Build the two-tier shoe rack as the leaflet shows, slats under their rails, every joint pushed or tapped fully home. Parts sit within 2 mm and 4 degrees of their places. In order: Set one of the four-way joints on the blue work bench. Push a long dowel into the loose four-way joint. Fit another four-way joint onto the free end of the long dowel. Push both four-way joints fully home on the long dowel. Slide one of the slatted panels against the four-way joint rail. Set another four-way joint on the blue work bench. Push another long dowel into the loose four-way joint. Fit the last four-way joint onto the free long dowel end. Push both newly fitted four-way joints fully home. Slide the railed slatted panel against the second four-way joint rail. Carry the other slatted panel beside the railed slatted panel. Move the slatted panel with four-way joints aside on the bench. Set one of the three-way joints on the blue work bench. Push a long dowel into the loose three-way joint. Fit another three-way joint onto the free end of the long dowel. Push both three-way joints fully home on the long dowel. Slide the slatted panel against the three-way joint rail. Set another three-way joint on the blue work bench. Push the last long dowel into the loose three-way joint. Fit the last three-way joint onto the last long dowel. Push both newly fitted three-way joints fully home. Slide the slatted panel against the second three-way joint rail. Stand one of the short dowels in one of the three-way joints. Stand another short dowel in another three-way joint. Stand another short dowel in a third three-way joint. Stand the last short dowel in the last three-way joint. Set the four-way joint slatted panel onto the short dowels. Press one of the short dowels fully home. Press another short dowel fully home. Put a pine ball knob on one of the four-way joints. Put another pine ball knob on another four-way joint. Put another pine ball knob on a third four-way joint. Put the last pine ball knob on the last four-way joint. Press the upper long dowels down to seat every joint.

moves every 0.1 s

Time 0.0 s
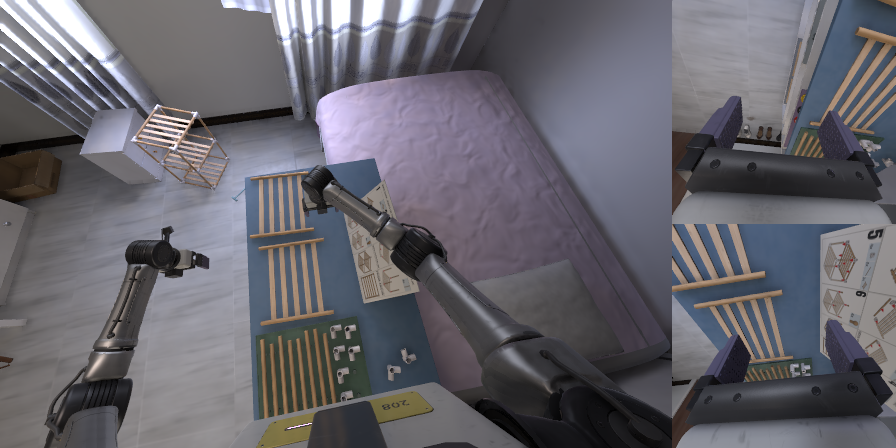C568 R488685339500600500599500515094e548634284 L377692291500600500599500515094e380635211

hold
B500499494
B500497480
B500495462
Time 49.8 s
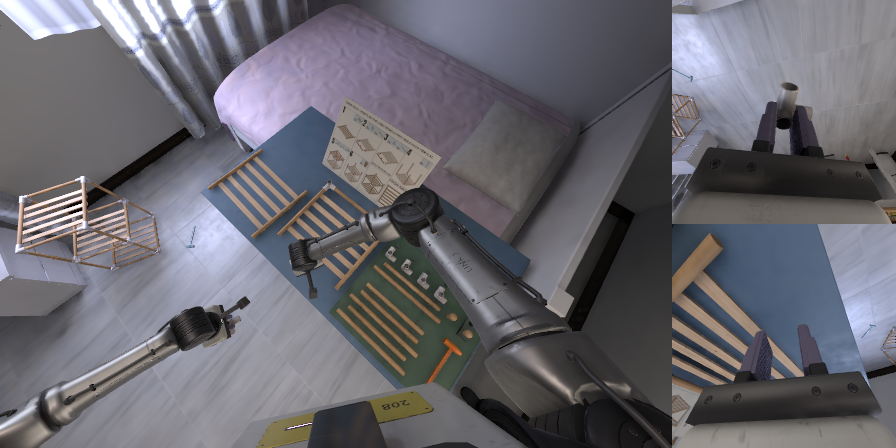C568 R476702290500600500409500460034e545613300 L413693246500600500541500409020e360606200

hold
hold
hold
hold
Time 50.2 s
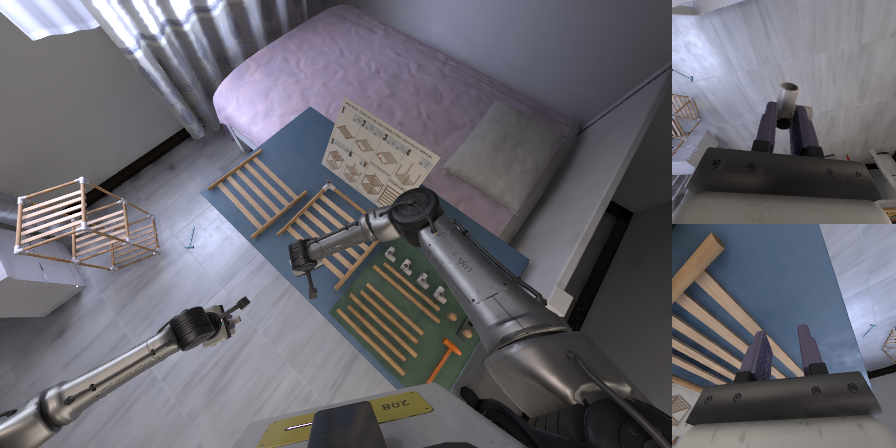C568 R476702290500600500409500460034e545613299 L414693246500600500541500409020e359606200

R513500485500518500491
R526499471500536500500
R534500463500544500500
R533500463500545500500
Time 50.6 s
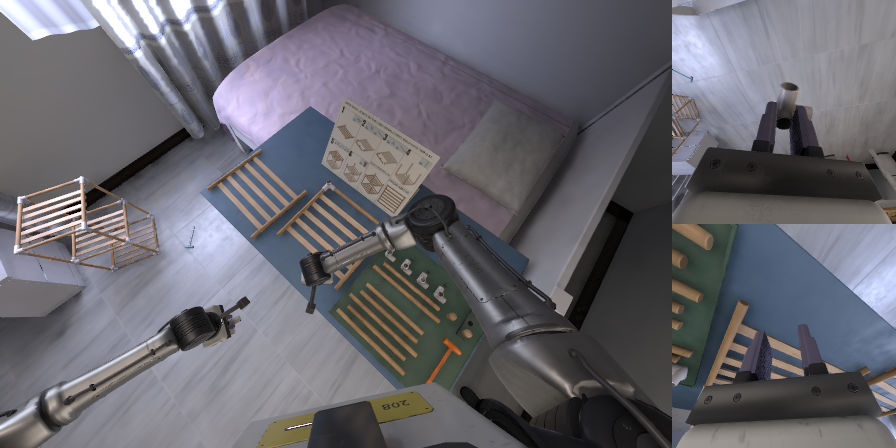C568 R486702278500600500400500509033e555618298 L414693246500600500541500409020e359606200

R532499464500546500500
R532499464500546499500
R533500464499545499500
R532500464499545500500
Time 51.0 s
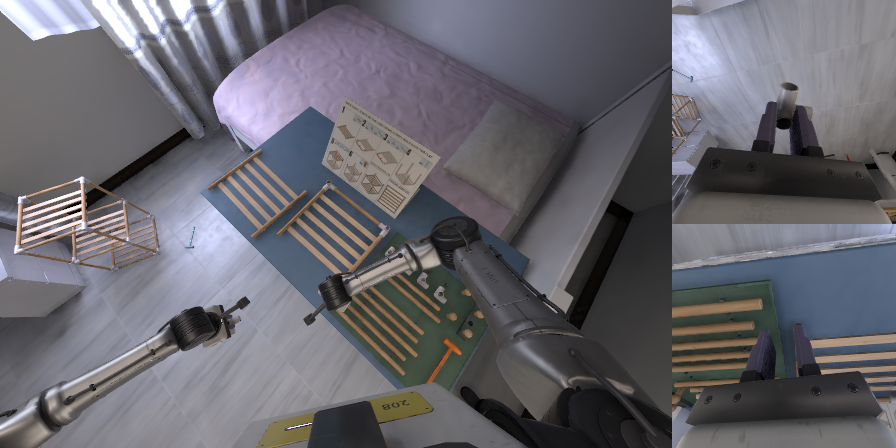C568 R500702262500600500428500569025e571629289 L413693246500600500541500409020e359606200

R532500464500546500500
R532500463500546500500
R532500463500545500500e537520463
R533499464500545499500
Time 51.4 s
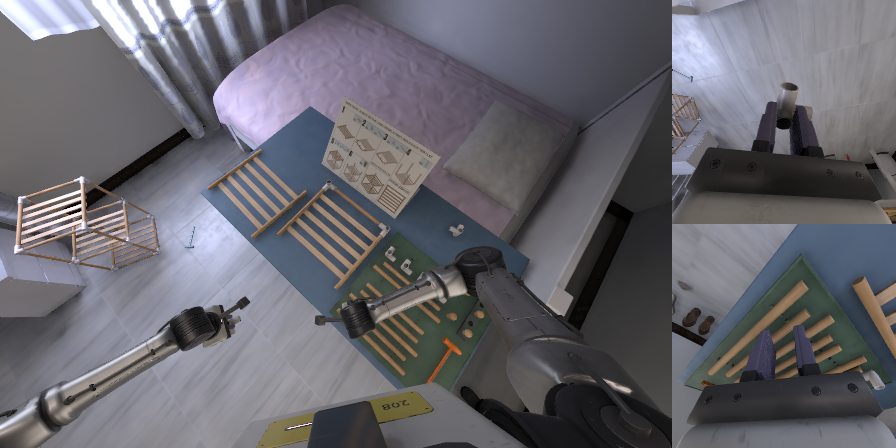C568 R513701246500600500487500599025e588638273 L414693246500600500541500409020e359606200

R533500464500545499500
R532501464500545500500
R531503465500544500500
R528505469500540500500e530503458
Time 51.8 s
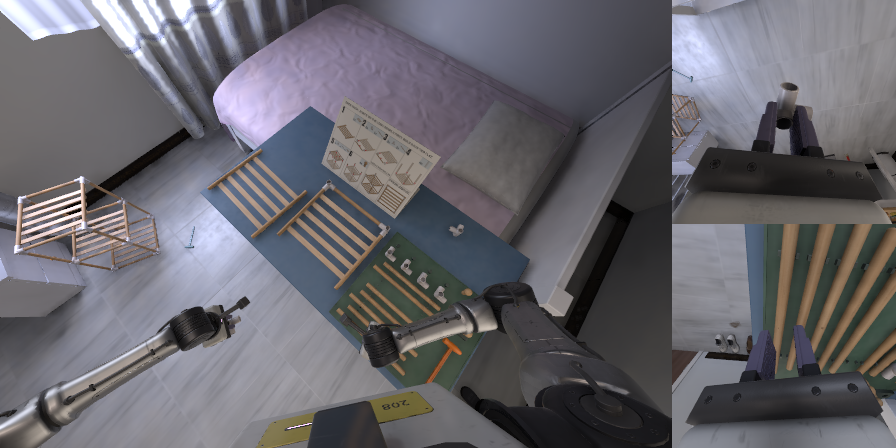C568 R527702231500600500550500587025e603644253 L414693246500600500541500409020e359606200

R519512478500529500500
R510517488500517500500
R504513496500508500500
hold
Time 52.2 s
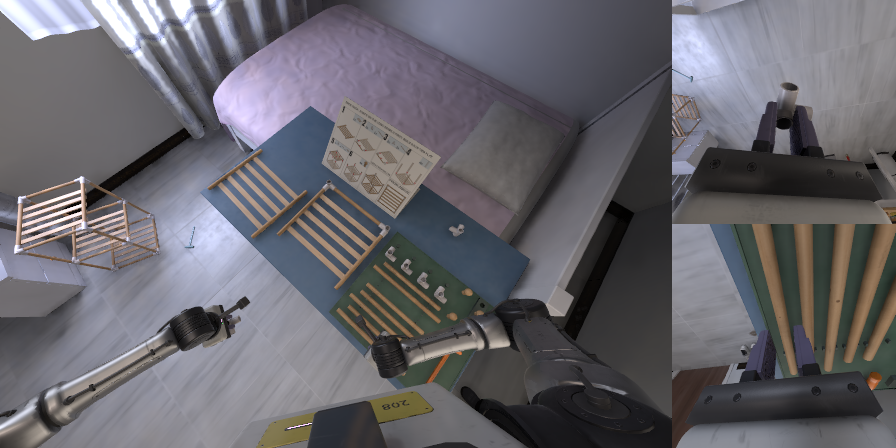C568 R531707226500600500569500573025e609644243 L413693246500600500541500409020e359606200

hold
hold
hold
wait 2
R499515499
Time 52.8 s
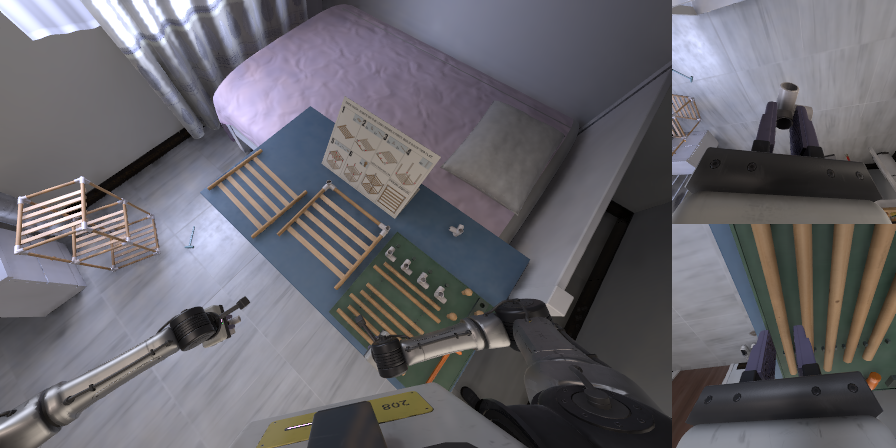C568 R531707226500600500568500573025e609644243 L414693246500600500541500409020e359606200

R498529498500501500500
R498527498
R500516500500500500475
R501508501
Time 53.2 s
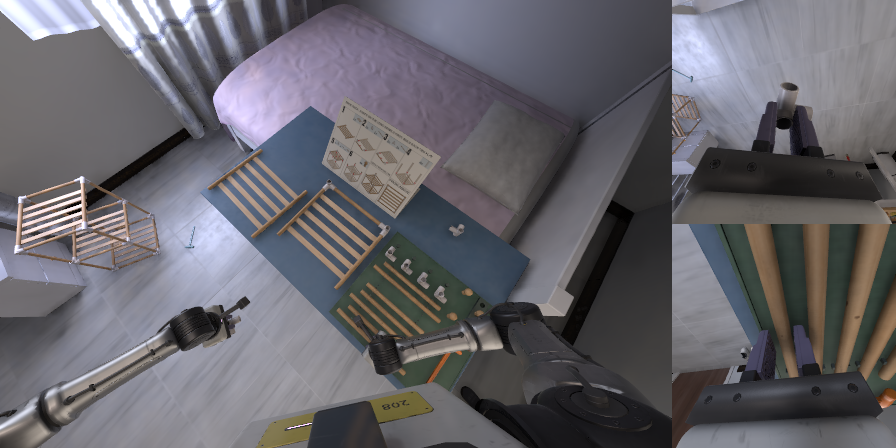C568 R530717226500600500569500572025e607646241 L413693246500600500541500409020e359606200

R500504501
hold
hold
hold
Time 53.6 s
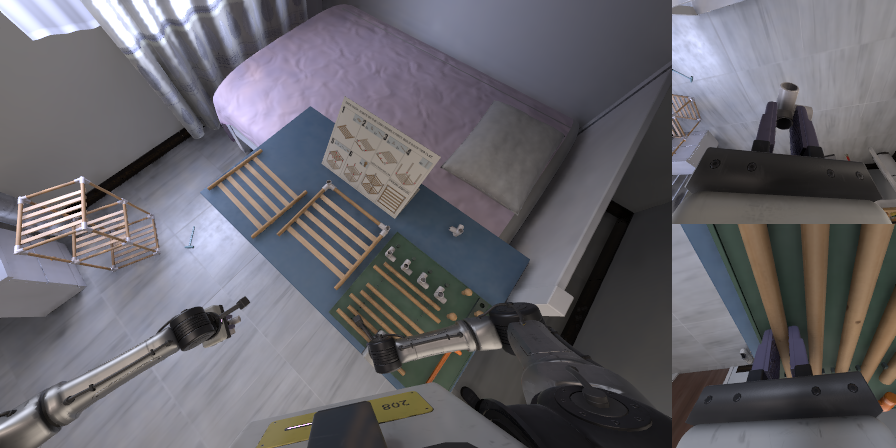C568 R530718226500600500569500572014e606646241 L414693246500600500541500409020e359606200

hold
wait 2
R500485500e502497504 L512500516500492500500
R498471501e504495507 L524501534500484500500
R491465511e497498511 L533502546500480500500
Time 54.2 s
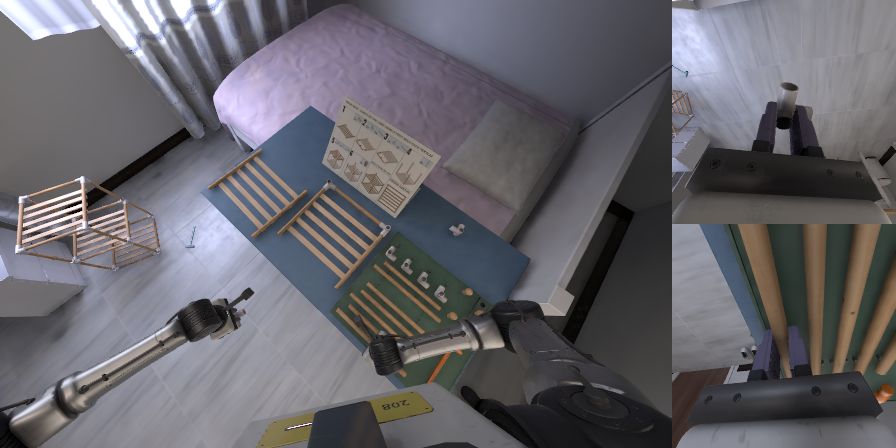C568 R530712226500600500569500573014e607645243 L418693253500600500551500414020e363613204

R479468521e485503515 L534502548500479500500
R463478531e471507521 L533500548500478500500
R453489539 L533500548500478500500
R450495543 L533501548500478500500
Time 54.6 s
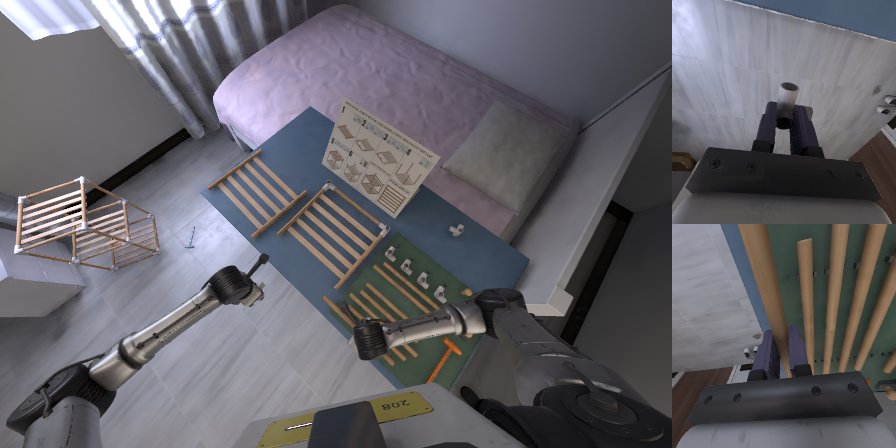C568 R516702238500600500569500573014e596648251 L434694273500600500576500434020e376629218

R452497543 L533502547501479500500
R455499539 L530504541501481500500
R460501535 L525506535500483500500
R469505527e470499515 L517510524500488499500
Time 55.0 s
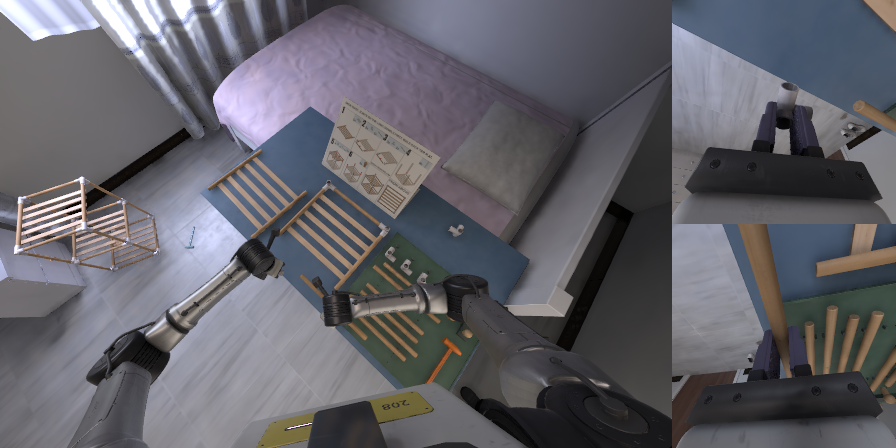C568 R497702256500600500569500572014e579650260 L447696290500600499591500459020e392639231

R478509520 L511514514501493500500
R488507510 L505511505501496500500
R496503503 L502504501500499500500
hold
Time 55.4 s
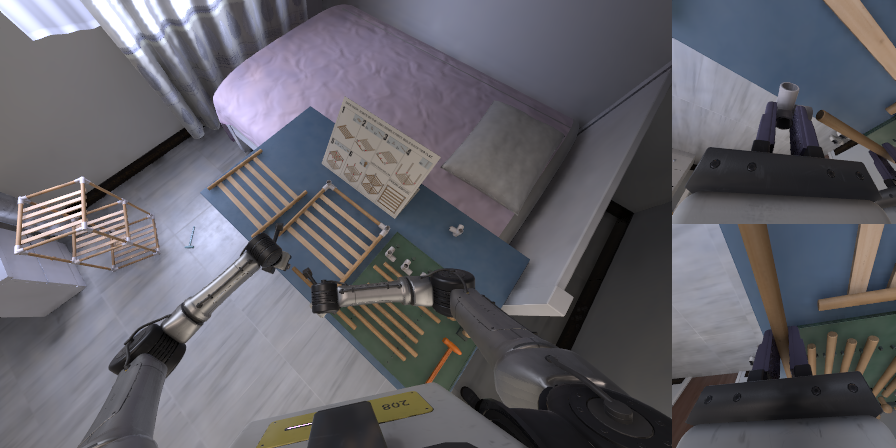C568 R491704261500600500569500572014e573649263 L450700294500600500594500466020e397641233

R500500500500499500500
hold
hold
hold
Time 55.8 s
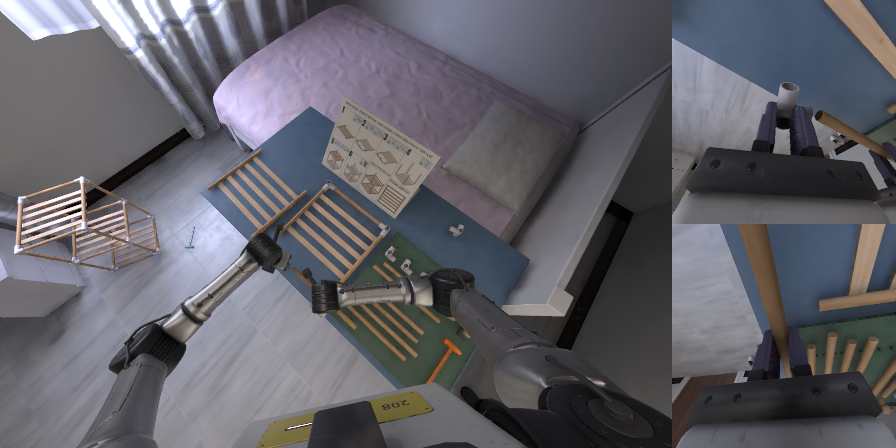C568 R491704261500600500568500573014e573649263 L450699294500600500594500465020e397641233

L503501496499500499500
L507501492499499499500
L506501494499499499500
hold
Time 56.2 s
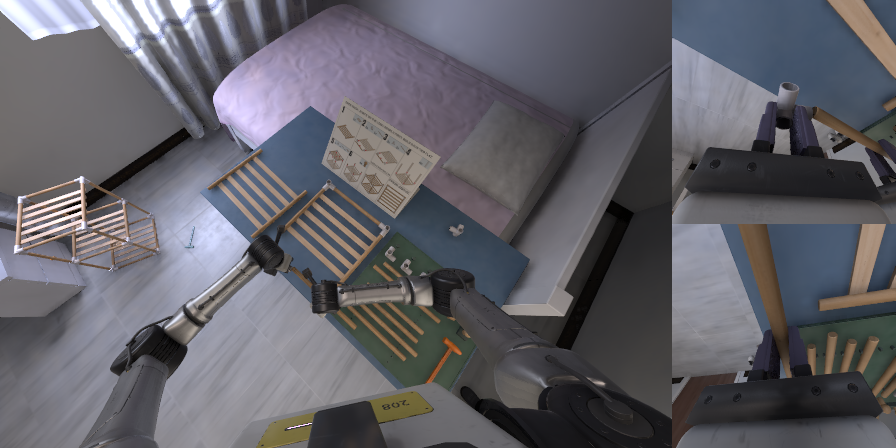C568 R491704261500600500568500573014e572649263 L452700292501600499594498466020e397642232

L502500504
L505500506500501500500
L507500505500506500500
L506499504501511500500
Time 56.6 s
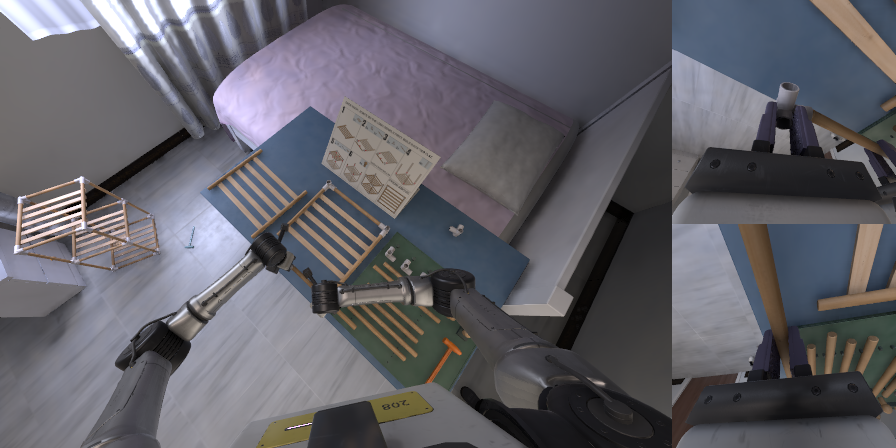C568 R492704262500600500569500572014e573649263 L453700294501600499592499460020e399642234

L505499503500513499500
L504500502500513499500
L504500502500513500500
L504500502500513500500
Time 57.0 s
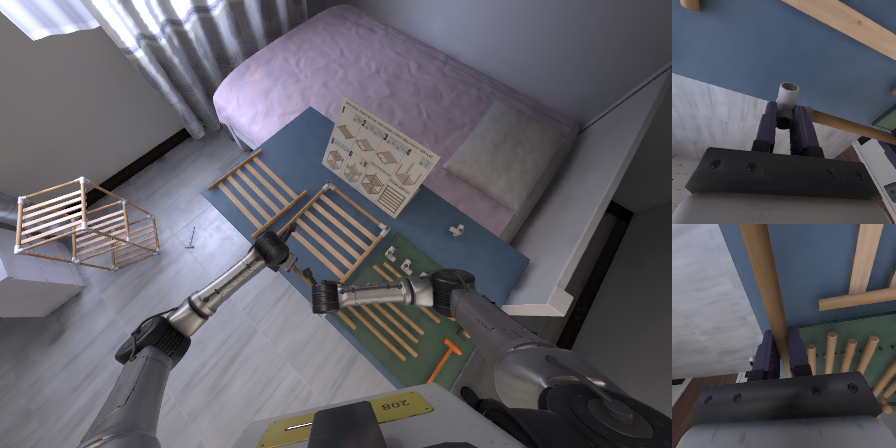C568 R491704261500600500569500572014e573649263 L455700295501600498582498443020e399641237

L504499502500513499500
L504499501500512499500
R498500501500499500500 L504500499500507499500
R497500502 L504500496
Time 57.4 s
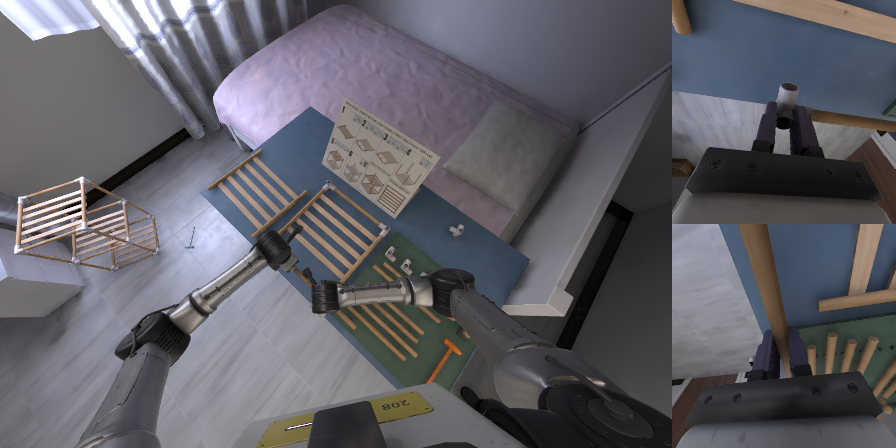C568 R491704262500600500569500572014e573649263 L457700295501600498573498432020e399640239

R496500502500499501500 L503500495499500499500
R496500503501499501500 L503501494498500498500
L505501494
hold
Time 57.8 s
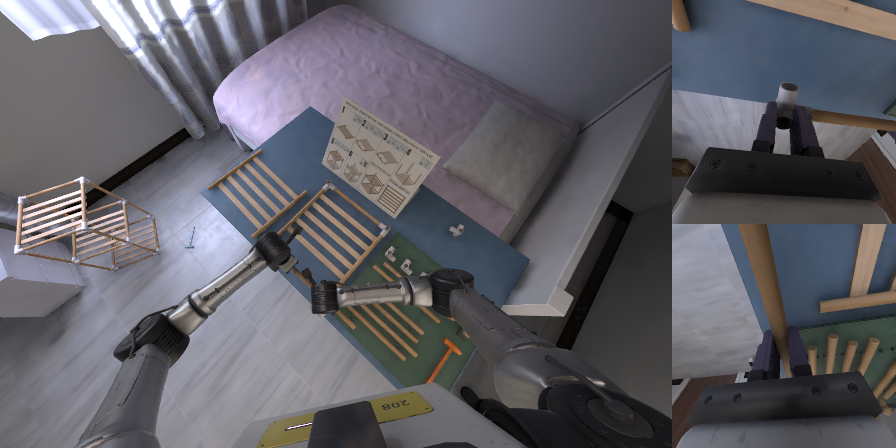C568 R491705261499600501568500573014e572649263 L456700294501600498573498432020e398640238

hold
R497499504501500501520
hold
hold
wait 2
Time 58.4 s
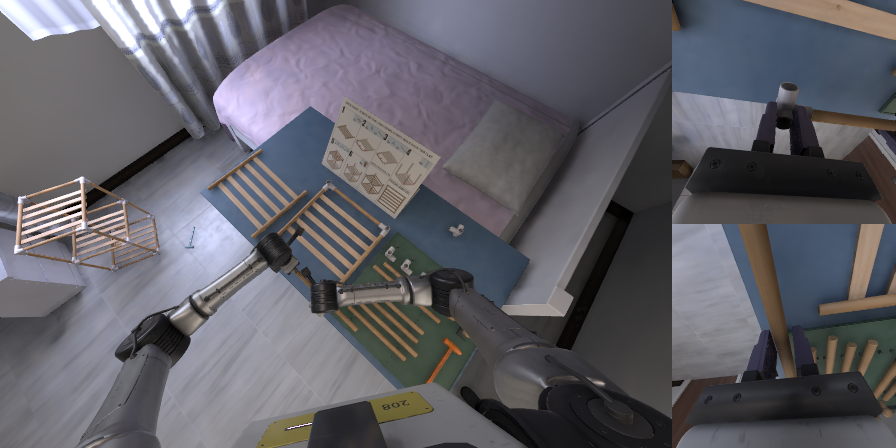C568 R490704262499600501568500573028e572649263 L458700293503600497573496432020e399640238

hold
L499500500
hold
hold
R500486501
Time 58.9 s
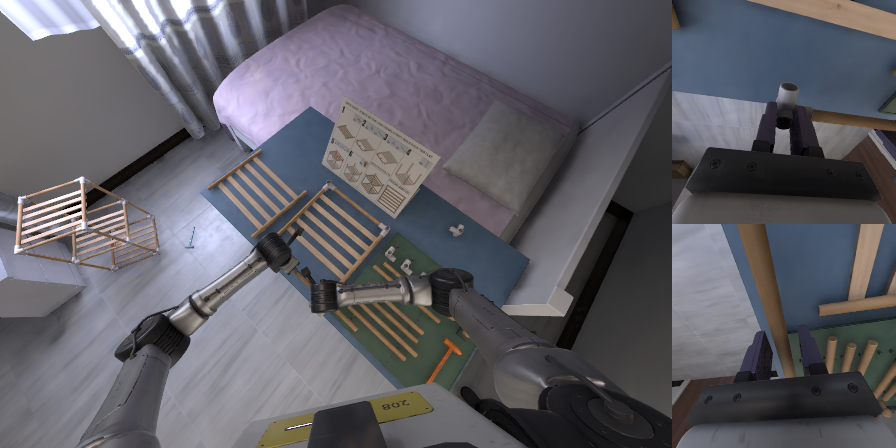C568 R490704262499600501568500573034e572649263 L457700293503600497573496432020e399640238

R503473502500501500516
R517470509500505500500
R533476516499511499500
R548487522499515499500
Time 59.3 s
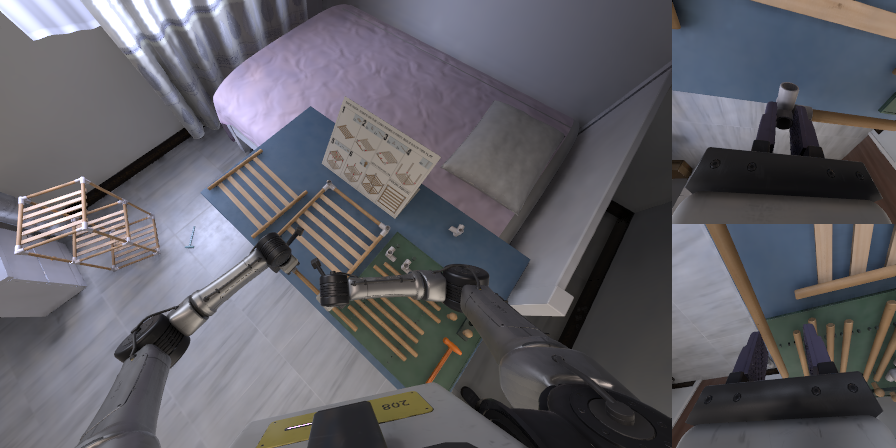C568 R499692267499600501576500565050e579647265 L457700293503600497573496432020e399640238

R554497526500518500500e553485497
R557502527500519500500e554482495
R558502527500518500500e552480492
R557502527499518500500e549478490
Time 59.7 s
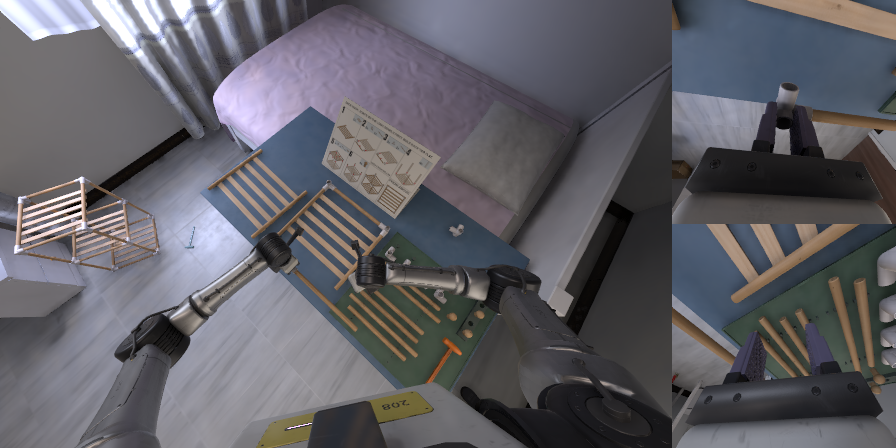C568 R524693278499600501591501543050e602640262 L457700293503600497573496432020e399640238

R557502528500519500500e545476490
R557502528500519500500
R557502527500518500500 L497500503
R557502527500518499500 L483500515
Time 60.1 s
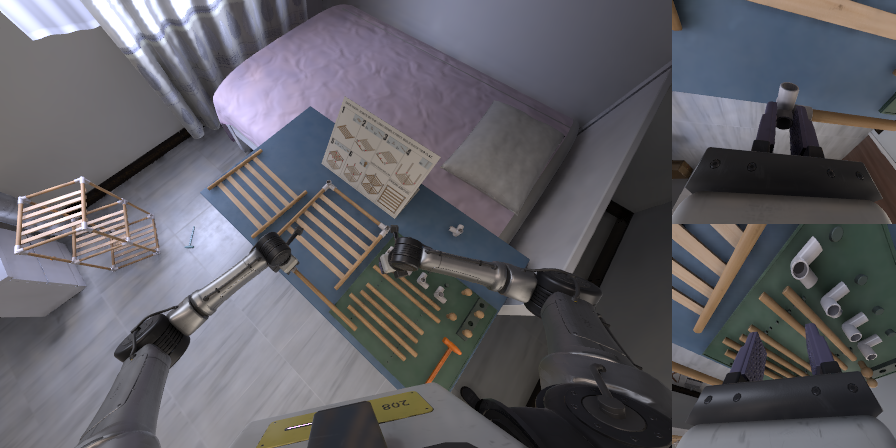C568 R549694289499600501599501516050e620629257 L456700294503600497573496432020e399640238

R557502527500518499500 L467501529
R555501528500519500500 L457500539501500501500
R556501527500519500500 L454500542
R558502527500518500500 L457501540501500501500
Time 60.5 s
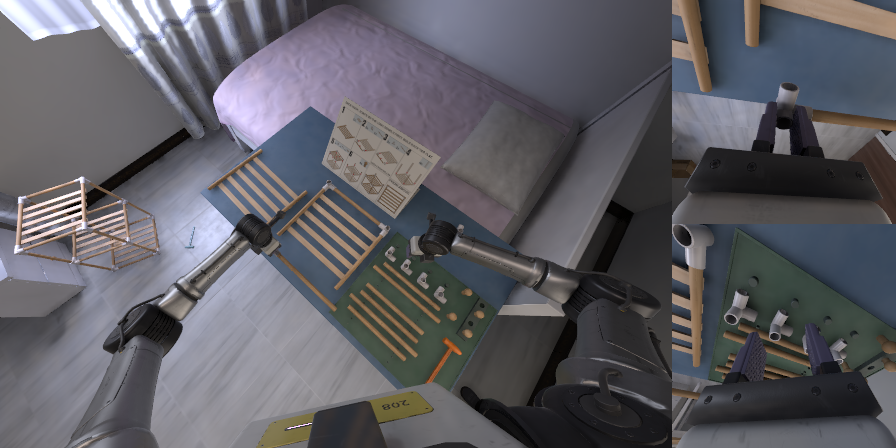C568 R574694300500600500599500488050e632619253 L439701311502600497573497432020e396635244

R557502527500518500500 L462501535501500501500
R556502527500518500500e513480498 L477500520
R557501527500518500500 L492500507
R557501527500518499500
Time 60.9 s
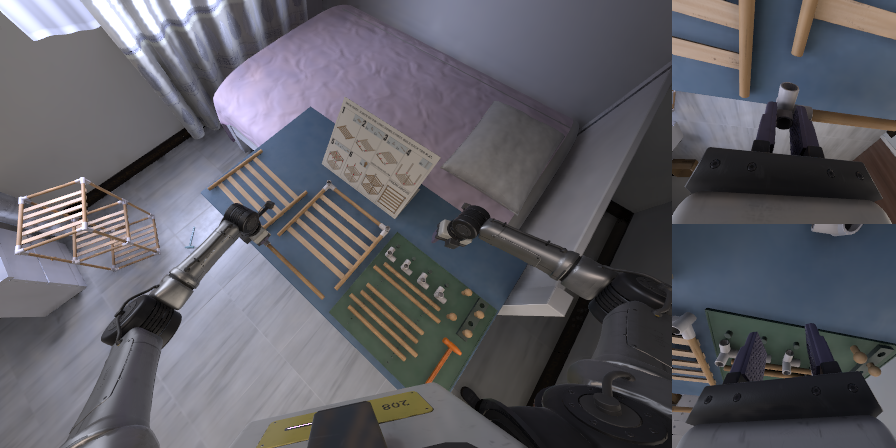C568 R598695311499600500592501462050e637610251 L431701318501600498573498432020e396632248

R555503526500518499500 L501500499
R549505524500517500500
R542507520500514500500
R527513513500509499500
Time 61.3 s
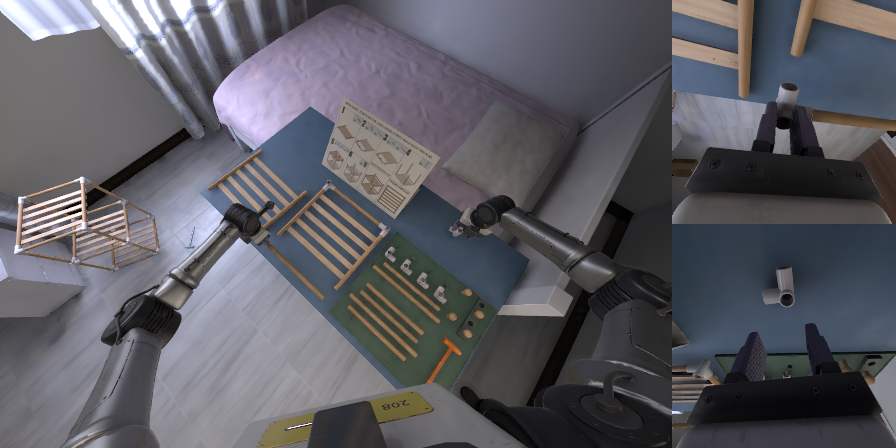C568 R619698320500600500581500442050e637610252 L431701318501600498573498432020e396632248

R514518507500505499500
R504514502500502500500
hold
hold
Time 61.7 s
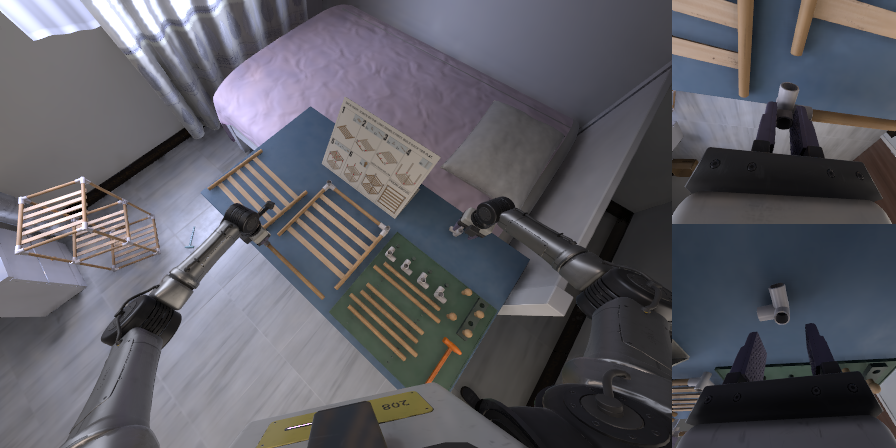C568 R621702321500600500579500439050e635613253 L431701318501600498573498432020e396632248

hold
hold
hold
hold
R504513506500500500484
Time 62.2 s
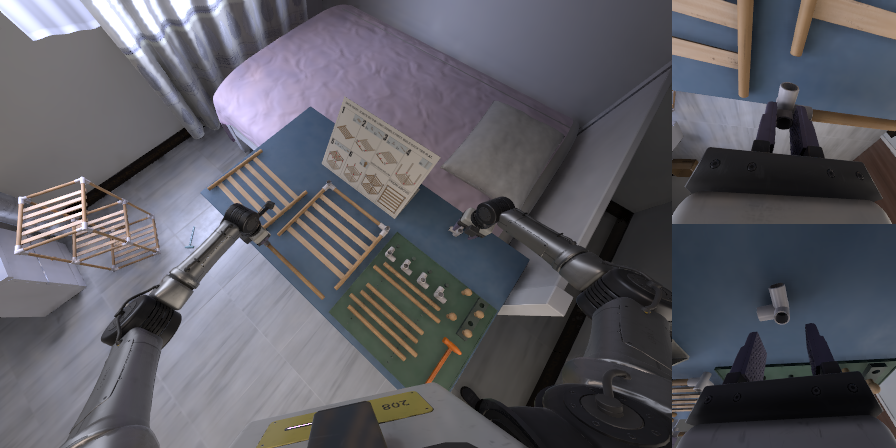C568 R621703321500600500580500439050e635613253 L431701318501600498573498432020e396632248

R507526510
R504525508
R501516503501500500460
R501508500501500499463
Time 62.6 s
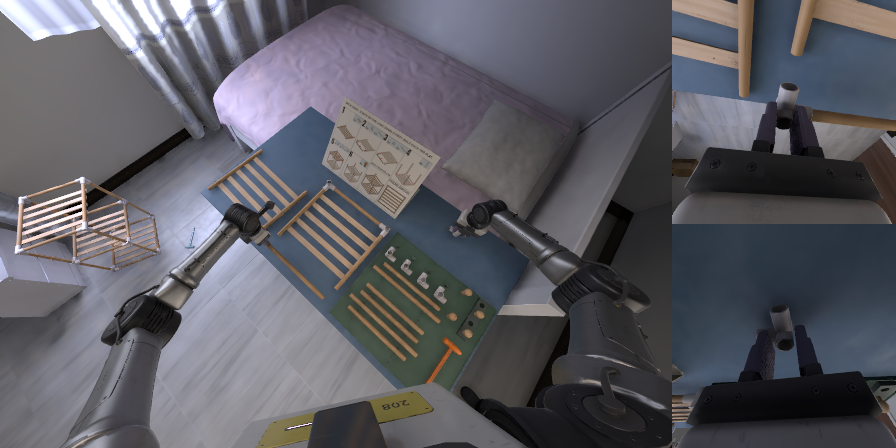C568 R623712324500600500579500439023e629619257 L431701318501600498573498432020e396632248

R501504500
R500501500500500500500
R500501500
hold
hold
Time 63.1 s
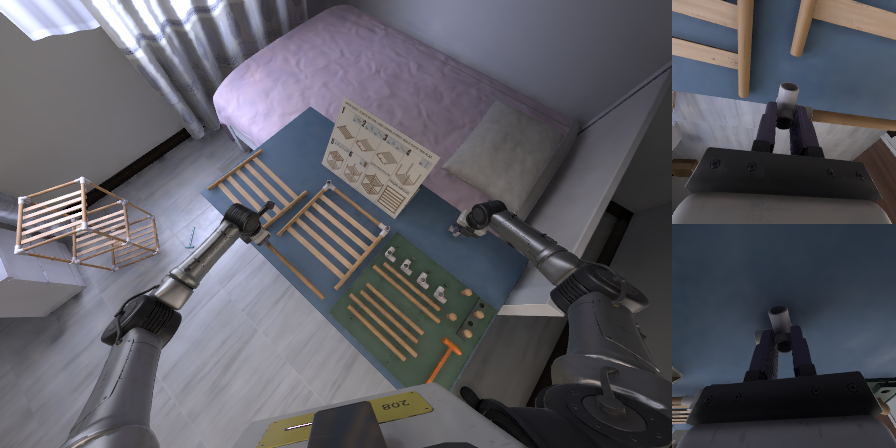C568 R623712324500600500579500439019e629620257 L431701318501600498573498432020e396632248

R500487500
R498472498
R489463492501500501500
R475465484502501503500
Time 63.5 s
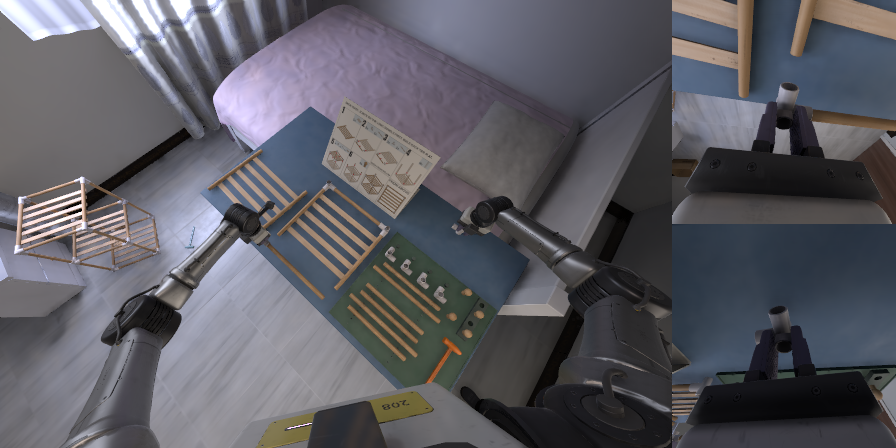C568 R621702323500600501579501439019e634614253 L431701318501600498573498432020e396632248

R459476475503501505500e520478485
R449487468504501506500
R445493465504501506500
R444496464504501506500
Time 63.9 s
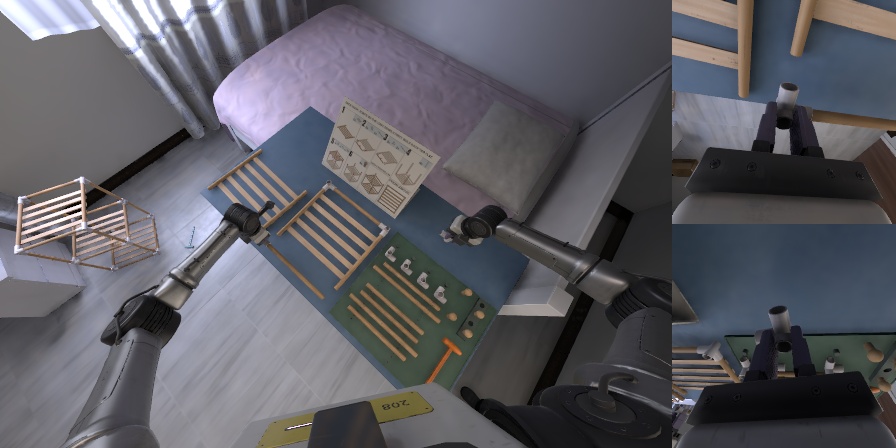C568 R601694311493599507578510438019e641607247 L431701318501600498573498432020e396632248

R444498465504501506500
R444499465505502506500
R444499465505502506500
R445499466504501506500
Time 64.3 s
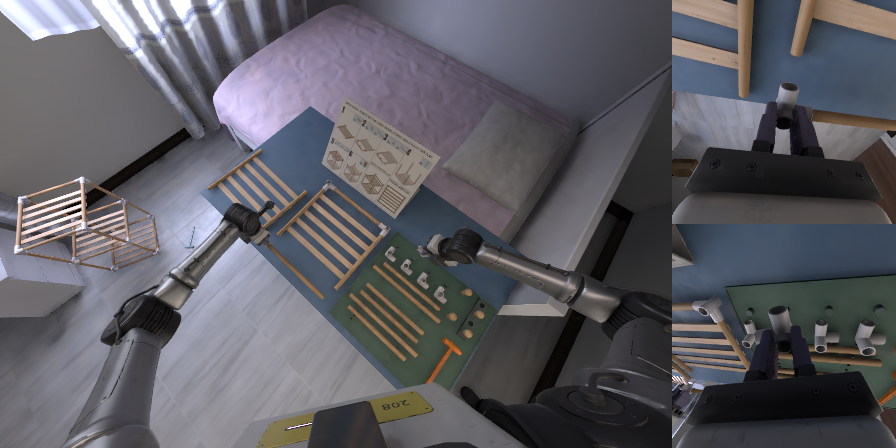C568 R577693297485598515575521438019e640612242 L431701318501600498573498432020e396632248

R445500466504501506500
R445500466504501506500
R445500465504501506500
R445500466505501506500e476534484
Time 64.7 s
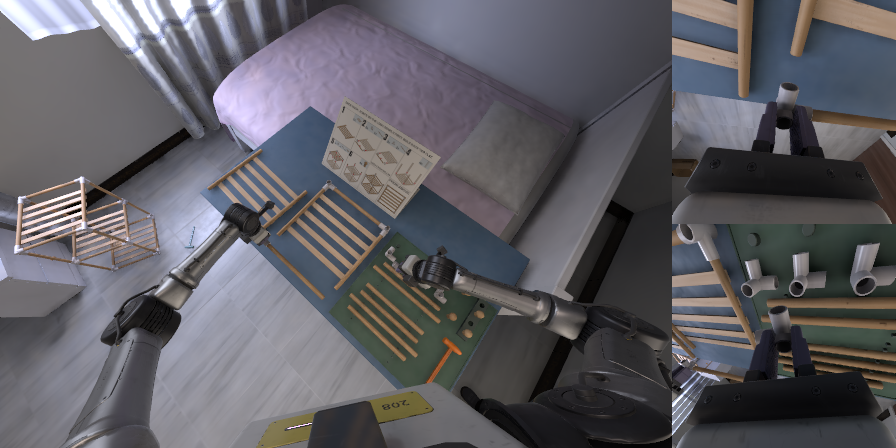C568 R553693282477595521572531438019e633625236 L431701318501600498573498432020e396632248

R446501466505501506500e473535482
R446502466504501506500e468536479
R446505466504501506500e464536475
R445508466504501506500e461534472
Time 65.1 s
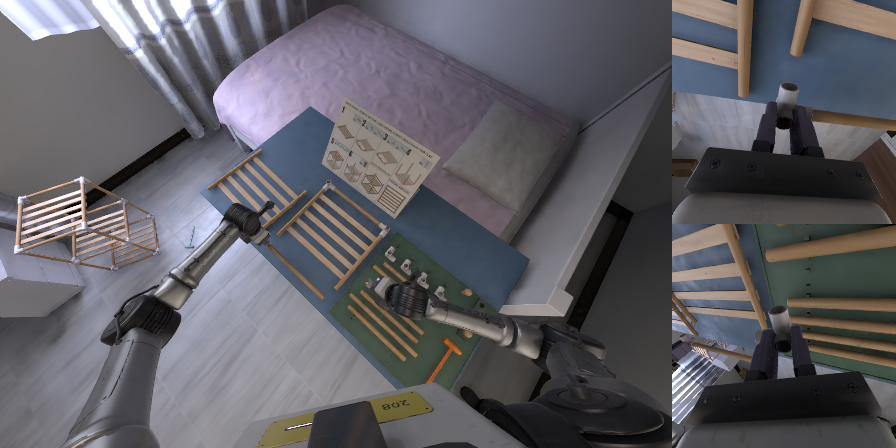C568 R529694268470591528568541439019e619640228 L431701318501600498573498432020e396632248

R446511466505501506500e459531471
R448514468505501505500e459526471
R454516474504501505500e462521475
R460517481503501505500e466516481
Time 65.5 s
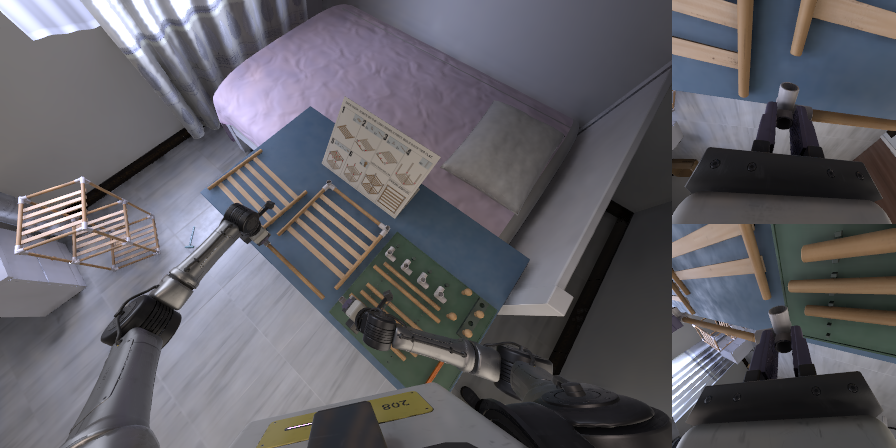C568 R507700256464586535564550441019e602652216 L431701318501600498573498432020e396632248

R471519494
R481519503501500501500
R491512506
hold
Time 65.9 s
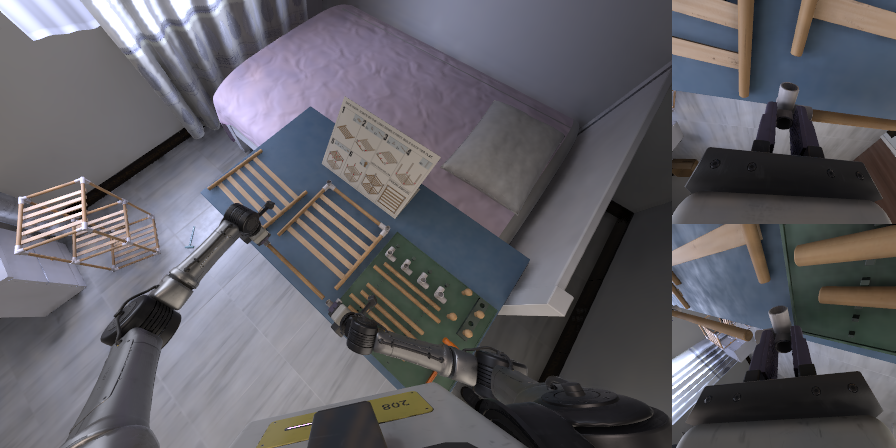C568 R498707255462585537562553442019e593656214 L431701318501600498573498432020e396632248

hold
hold
hold
hold
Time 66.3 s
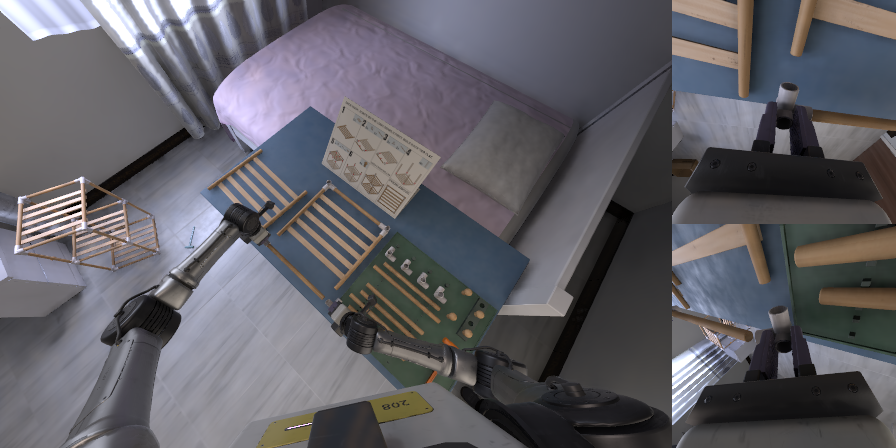C568 R498707255462585537562553442019e593656214 L431701318501600498573498432020e396632248

hold
R494502504500500501500
R488504508
R489503507
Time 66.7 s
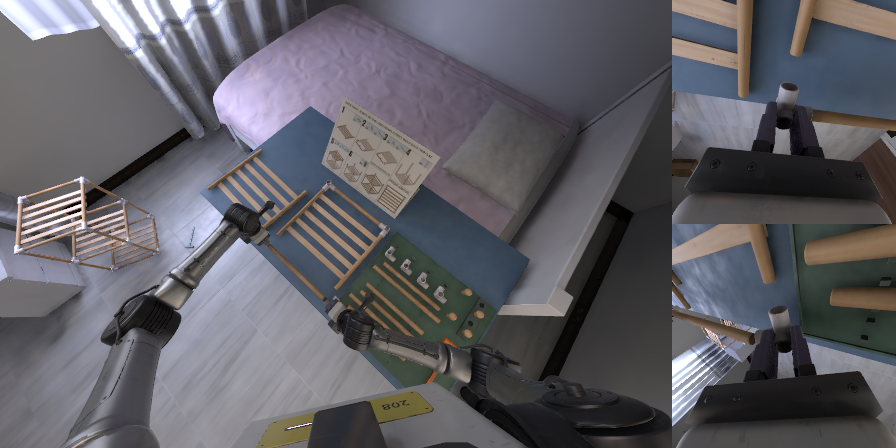C568 R495708258461584537561554442019e590656215 L431701318501600498573498432020e396632248

R496500502
R501496499
R501493499499500499500
R499492501495500495500
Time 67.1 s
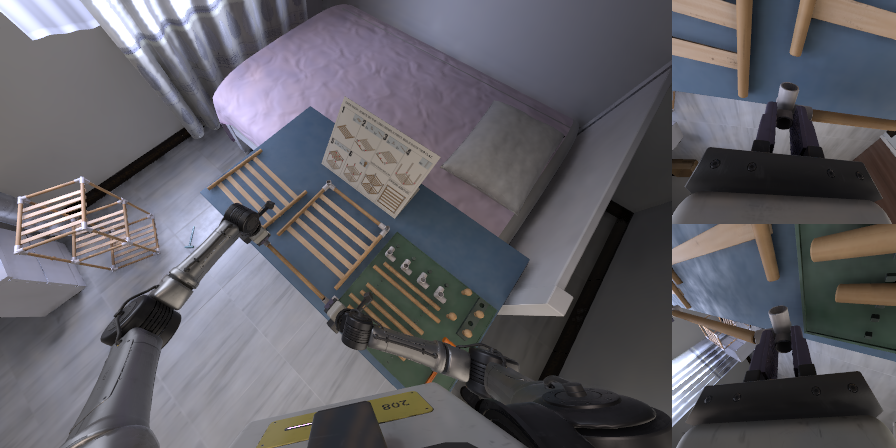C568 R495706257462586535562552441019e589657216 L431701318501600498573498432020e396632248

R498491502491500489500e486504516
R497492503488500486500
R498494502487500486500
R498494502487500486500
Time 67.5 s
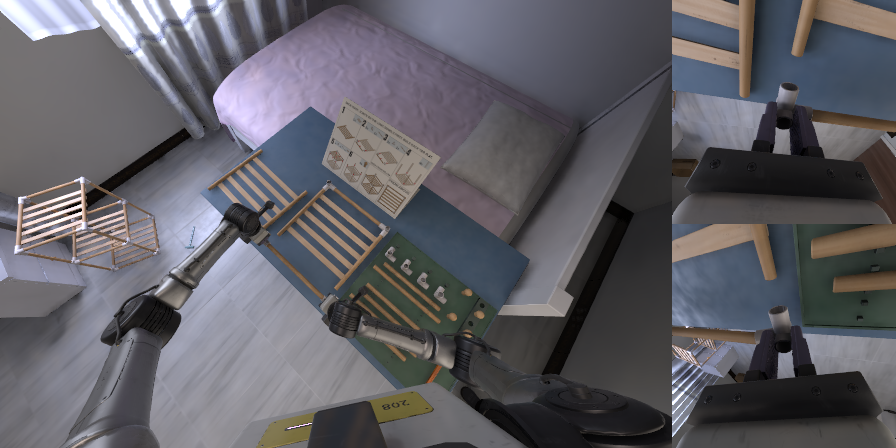C568 R494703258479596519570528434019e582659222 L431701318501600498573498432020e396632248

R498494502487500486500
R497495503488500486500
R496496503489500487500
R496500504493500492500 L501503500
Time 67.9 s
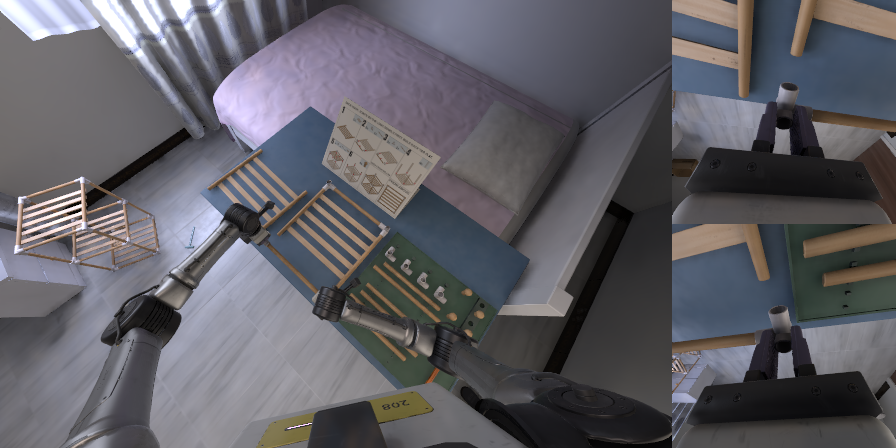C568 R492701259498600502573503431019e570660228 L431701318501600498573498432020e396632248

R496505505497500497500 L501507499
R497507506 L502509499
R496509506e496500507 L501510499
R496516505 L501516499
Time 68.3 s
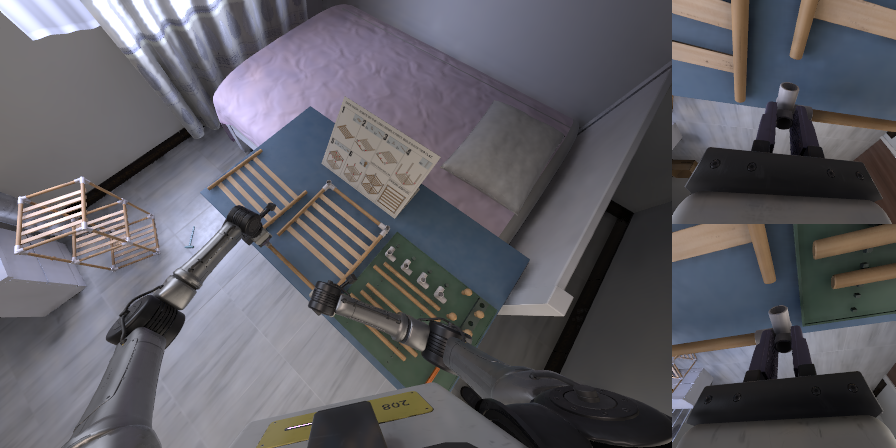C568 R491705262499600500573501431019e567660231 L431705318501600498573498432020e398633248

R497522503 L502522499
R499518500 L502519498
R499510500 L502511498
hold
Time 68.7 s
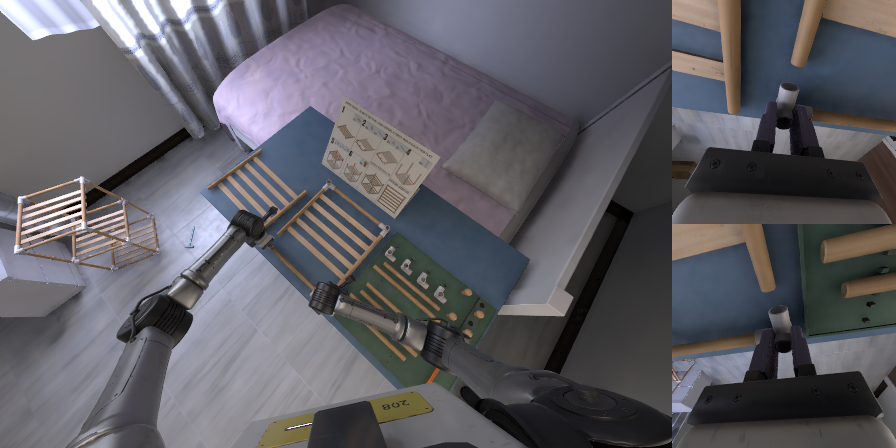C568 R491712262500600500573500431020e566660231 L431711318501600498573498432020e401635248

L502501499500501500500
R498500501
hold
R498500501500500501520 L501501499500500499520
hold
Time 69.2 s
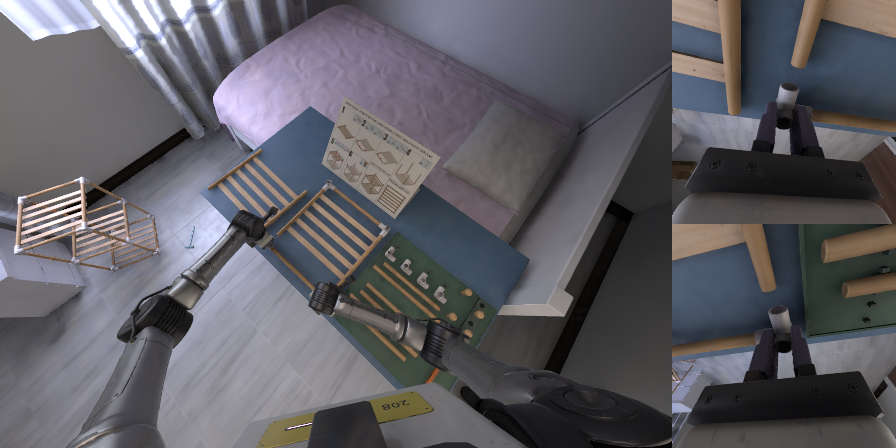C568 R491712262500600500573500431019e566660231 L431712318501600499573499432020e401636248

hold
hold
R501500500
hold
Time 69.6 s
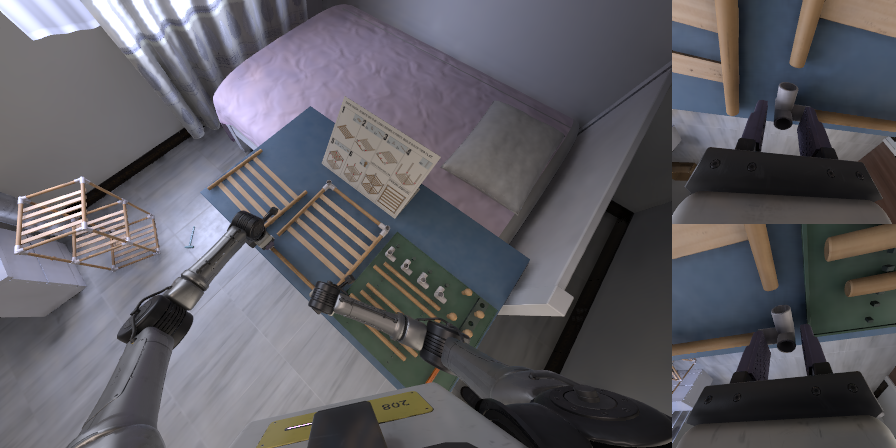C568 R490712262499600500573501431039e566660231 L431712318501600499573498432040e401636248

R500500500501500501520 L501499500499500500520
R499500501504500504500 L502500499496500496500
R498501502507500507500 L502501498493500492500
R498501502509500509500 L502501497491500490500
